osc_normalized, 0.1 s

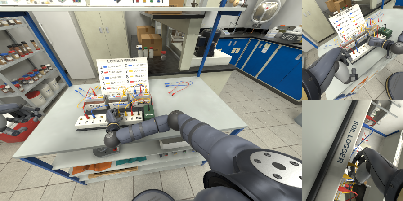R 605 -11 78, 69 -68 -25, 72 69 10, 0, tips 16 36 106, 19 56 107, 7 45 62, -10 43 56, -22 42 51. L 498 298 243, -17 -30 -94, -86 51 -1, 14, tips 17 -27 107, 17 -68 108, 6 -43 74, -10 -41 66, -21 -39 60. Base. Head -22 42. Camera 127 -32 569, 69 -28 -67, -38 -92 0

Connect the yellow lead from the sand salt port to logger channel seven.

[-0.005, 0.002, -0.016, 0.000, 0.000, 0.000, 1.00, 0.000, 0.000, 0.000, 0.000, 0.000, 0.000, 0.000, 0.000, 0.000, 0.000, 0.000, 0.000, 0.000, 0.000, 0.000, 0.000, 0.000, 0.000, 0.000, 0.000, 0.000, 0.71, 0.000, 0.000, 0.000, 0.000, 0.000, 0.000, 0.000, 0.000, 0.000, 0.000, 0.000, 0.000, 0.000, 0.000, 0.000, 0.000, 0.000, 0.000, 0.000, 0.000]
